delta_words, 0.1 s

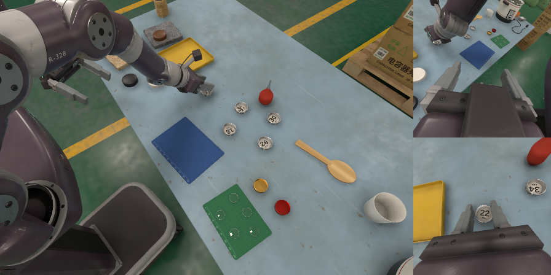R -30 580 559, 58 69 43, 59 1 -81, 39. L -325 429 415, 83 44 -33, -30 -13 -94, 94. Camera 627, -4 87 50, 100 5 0

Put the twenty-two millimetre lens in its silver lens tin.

R left 6 up 27 near 5 open 26 L right 0 tipaway 0
